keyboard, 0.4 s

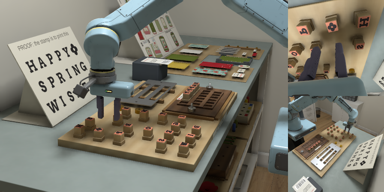R -98 384 1030, 0 100 1, -96 0 29, 32. Camera 1287, 1 31 95, 100 -2 0

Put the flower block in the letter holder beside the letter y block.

> a18 f10 s21
